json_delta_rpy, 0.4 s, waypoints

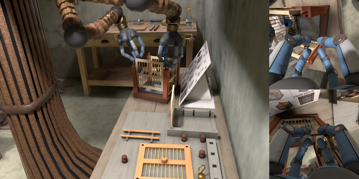R 661 102 221, -9 -21 -97, -92 -35 16, 31, tips 0 -25 179, 25 0 179, 0 26 178, -26 0 179. L 471 230 231, 38 -19 -91, -89 -35 -30, 31, tips 0 26 179, 25 0 179, 0 -26 179, -25 0 178. Camera 584 -1123 673, -9 89 -44, 100 7 -7

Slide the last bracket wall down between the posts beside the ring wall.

{"right": {"position": {"x": 0.1, "y": 0.3, "z": -24.4}, "rotation": {"roll": 0.1, "pitch": -0.1, "yaw": 0.0}, "index": {"index_x": -0.4, "index_y": 0.2, "index_z": 0.5}, "middle": {"middle_x": 0.1, "middle_y": -0.1, "middle_z": 0.0}, "ring": {"ring_x": 0.1, "ring_y": 0.3, "ring_z": -0.6}}, "left": {"position": {"x": 11.2, "y": -38.3, "z": 53.8}, "rotation": {"roll": 2.5, "pitch": 5.3, "yaw": 0.2}, "thumb": {"thumb_x": 0.0, "thumb_y": -0.1, "thumb_z": -0.5}, "index": {"index_x": 0.2, "index_y": 0.5, "index_z": 0.1}, "middle": {"middle_x": -0.1, "middle_y": -0.3, "middle_z": 0.1}, "ring": {"ring_x": -0.2, "ring_y": -0.4, "ring_z": -0.1}}}
